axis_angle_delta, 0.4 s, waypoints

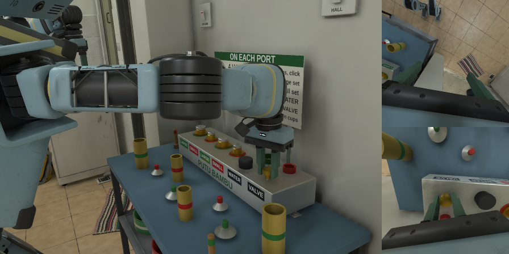R 502 -488 109, 0 0 -100, -5 100 0, 28. L 362 300 347, 0 1 -100, 0 100 1, 110. Base. Camera -89 -898 463, 61 73 -30, 75 -66 -7

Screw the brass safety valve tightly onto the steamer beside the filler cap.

right position: 0.1 0.1 -0.1; rotation: 0.00 0.00 -1.00 23.5; gripper: 0.0
left position: 0.1 0.0 0.0
base: 0.0 0.0 0.0
